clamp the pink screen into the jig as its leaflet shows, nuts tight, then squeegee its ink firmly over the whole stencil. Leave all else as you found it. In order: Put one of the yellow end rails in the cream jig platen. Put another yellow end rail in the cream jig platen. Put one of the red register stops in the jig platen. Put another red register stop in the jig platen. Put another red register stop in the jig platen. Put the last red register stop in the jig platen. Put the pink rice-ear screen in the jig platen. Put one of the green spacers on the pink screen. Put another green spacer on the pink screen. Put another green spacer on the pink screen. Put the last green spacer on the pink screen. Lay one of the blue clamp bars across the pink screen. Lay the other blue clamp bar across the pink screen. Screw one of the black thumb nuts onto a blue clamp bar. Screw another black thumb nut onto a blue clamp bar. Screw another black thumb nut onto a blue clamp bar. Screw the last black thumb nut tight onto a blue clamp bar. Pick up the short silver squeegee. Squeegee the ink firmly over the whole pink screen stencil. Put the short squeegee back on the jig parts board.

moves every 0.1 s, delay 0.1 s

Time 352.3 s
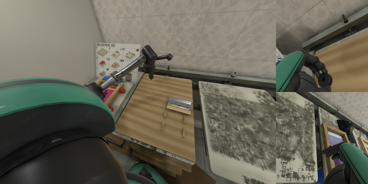C544 R630583230505600501574495568096t515488623i521606624m504606625r487607622l472604602e579589154 L512593387500600500494500400022t516472624i524434626m505436625r490458556l478458551e445572326 E545538

L439503520499476501500
L440502521500477501500
L440501520500477501500
L441501520500477501500
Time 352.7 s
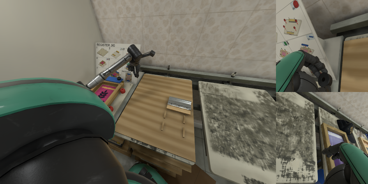C544 R630583230505600501574495568096t515488623i521606624m504606625r487607622l472604602e579589154 L487593396501600500526500403022t516472624i524434626m505436625r490458556l478458551e432567323 E545538

L440501520500477501500e472489486
L439501520500477501500e476491487
L438501519500477501500e482495489
L438502519499477501500e489499491
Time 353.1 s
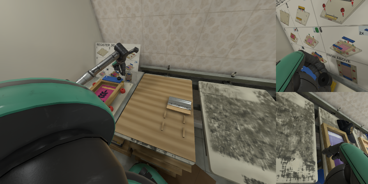C544 R630583230505600501574495568096t515488623i521606624m504606625r487607622l472604602e579589154 L461593404501600500556500417022t516472624i524434626m505436625r490458556l478458551e423562320 E545538

L438502519499477501500e493499494
L441503518500478501500t502465485i497521492r500499500e496497498
L445506517500479501500
L461513513500485501500
